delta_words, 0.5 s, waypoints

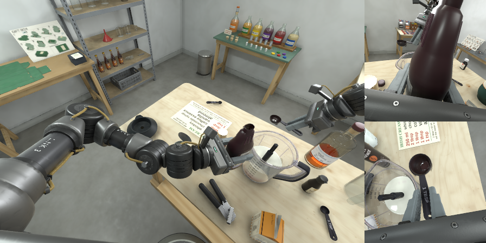R 413 461 384, -39 88 28, 62 2 78, 17. L 188 425 262, 94 17 28, 28 1 -96, 52. Base. Head 5 49. Camera 693, 0 75 66, 100 0 0

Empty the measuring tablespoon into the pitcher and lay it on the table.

R right 27 down 108 away 64 ccw 7 close 4 L up 1 tipaway 0 close 4 B500500500 E500499
